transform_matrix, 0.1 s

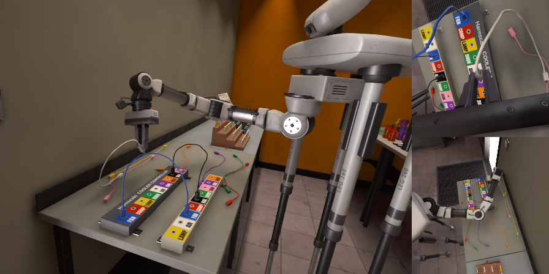R 804 -39 194, -4 33 -94, 85 -49 -20, 12. Base. Camera 741 717 449, -20 -94 -27, -98 19 8
matrix: 0.530 0.847 -0.037 0.804 0.808 -0.491 0.327 -0.039 0.259 -0.203 -0.944 0.194; gripper: 0.012
base: 0.000 0.000 0.000

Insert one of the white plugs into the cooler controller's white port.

matrix: 0.387 0.920 -0.057 0.793 0.855 -0.335 0.395 -0.051 0.344 -0.202 -0.917 0.175; gripper: 0.009
